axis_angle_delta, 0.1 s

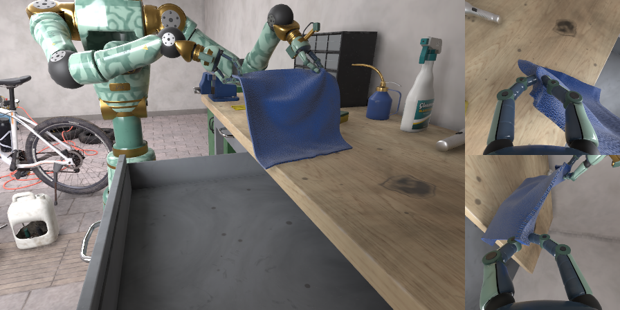R 381 305 1096, 29 89 -35, 11 34 94, 1, tips 0 -23 96, 0 -10 92. L 380 500 1093, 61 36 -71, 51 -86 0, 2, tips 0 3 97, 0 -10 97. Camera 1056 104 1152, -91 24 -35, 25 97 0

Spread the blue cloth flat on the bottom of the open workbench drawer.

right position: 2.0 -0.6 3.5; rotation: -0.04 0.05 -1.00 1.5; gripper: 0.0; thumb: 0.0 0.9 -0.2; index: 0.0 -0.7 -0.5
left position: 2.8 -0.5 3.4; rotation: 0.35 -0.88 -0.32 1.6; gripper: 0.0; thumb: 0.0 -1.3 -0.6; index: 0.0 2.0 -0.9
